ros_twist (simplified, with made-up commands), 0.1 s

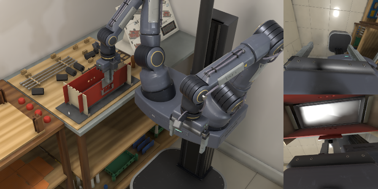R 193 -332 146, 0 -1 -100, -100 1 0, 13. L 386 222 276, 0 0 -100, 0 -100 0, 110. Base. Camera 1134 625 1178, -59 -48 -64, -64 77 2

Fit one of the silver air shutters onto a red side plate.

right_twist: {linear: {x: -0.002, y: -0.007, z: -0.029}, angular: {x: 0.00, y: 0.00, z: 0.00}}
right_gripper: {position: 0.000}
left_twist: {linear: {x: 0.000, y: 0.000, z: 0.000}, angular: {x: 0.00, y: 0.00, z: 0.00}}
left_gripper: {position: 0.110}
cmd_vel: {linear: {x: 0.000, y: 0.000}, angular: {z: 0.00}}
